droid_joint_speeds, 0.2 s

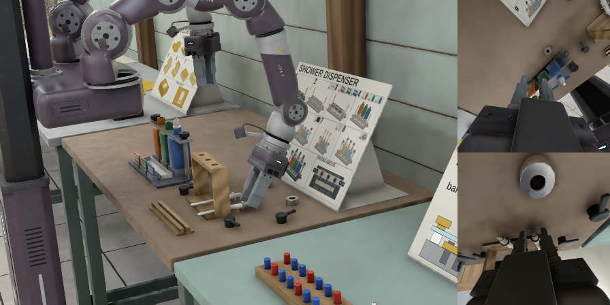R joints 18 60 28 81 -12 42 -5, 318 -304 24, -50 2 -86, -4 -100 0, 30. L joints -23 33 -10 131 0 26 -36, 367 56 239, 1 -1 -100, -86 -51 0, 28. Torso joints 801. Base. Camera -317 -1814 615, 35 89 -28, 92 -38 -7

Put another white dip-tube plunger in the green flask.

[0.01, 0.02, -0.01, -0.02, 0.00, 0.02, -0.01, 1.00, 0.00, 0.00, 0.00, 0.00, 0.00, 0.00, 0.00, 0.71, 0.000, 0.000, 0.000, 0.00]
